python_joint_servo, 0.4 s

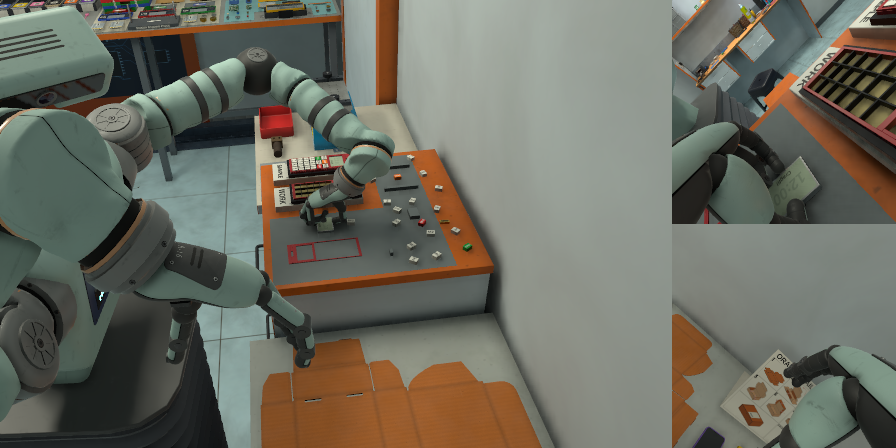R joints 27 116 28 102 149 -115 67, 364 -375 1307, 0 0 -100, 100 0 0, 81, tips 13 -10 103, 18 89 104, 3 90 105. L joints 91 66 -96 92 -99 119 3, 418 293 922, 0 7 -100, 100 6 0, 18, tips 14 -17 90, 14 -59 91, 5 -37 60. Torso joints 242. Base. Camera 447 -695 1666, 0 80 -60, 100 -2 -4
right.servo_j([0.475, 2.018, 0.486, 1.784, 2.605, -1.999, 1.171])
right.gripper.move(0.081)
right.move_thumb(0.013, -0.010, 0.103)
right.move_index(0.018, 0.089, 0.104)
right.move_middle(0.003, 0.090, 0.105)
left.servo_j([1.586, 1.147, -1.683, 1.599, -1.725, 2.075, 0.058])
left.gripper.move(0.018)
left.move_thumb(0.014, -0.017, 0.090)
left.move_index(0.014, -0.059, 0.091)
left.move_middle(0.005, -0.037, 0.060)
torso.move(0.242)
base.move(0.000, 0.000, 0.000)

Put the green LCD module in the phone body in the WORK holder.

left.servo_j([1.644, 1.183, -1.718, 1.565, -1.743, 2.147, -0.037])
left.gripper.move(0.014)
left.move_thumb(0.014, -0.020, 0.090)
left.move_index(0.014, -0.056, 0.091)
left.move_middle(0.005, -0.037, 0.058)
